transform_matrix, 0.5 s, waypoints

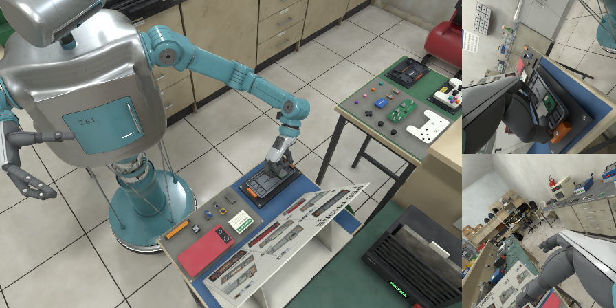R 449 -67 428, 47 85 -23, 84 -51 -19, 96, tips 15 -12 123, 21 106 124, 4 106 125. L 438 474 24, 38 13 -92, -29 96 1, 21, tips 17 -22 107, 17 -70 108, 6 -45 63. Base. Camera 907 107 930, -54 22 -81, 40 91 -2
right matrix: 0.283 0.836 0.470 0.449 0.099 -0.513 0.853 -0.067 0.954 -0.194 -0.228 0.428; gripper: 0.096; thumb: 0.015 -0.012 0.123; index: 0.021 0.106 0.124; middle: 0.004 0.106 0.125
left matrix: -0.877 -0.293 0.381 0.438 -0.263 0.956 0.130 0.474 -0.402 0.014 -0.915 0.024; gripper: 0.021; thumb: 0.017 -0.022 0.107; index: 0.017 -0.070 0.108; middle: 0.006 -0.045 0.063
base: 0.000 0.000 0.000

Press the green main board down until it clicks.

right matrix: 0.282 0.836 0.470 0.449 0.099 -0.513 0.853 -0.067 0.954 -0.194 -0.228 0.428
left matrix: -0.876 -0.293 0.382 0.438 -0.263 0.956 0.130 0.474 -0.403 0.013 -0.915 0.031; gripper: 0.019; thumb: 0.016 -0.023 0.107; middle: 0.006 -0.044 0.073
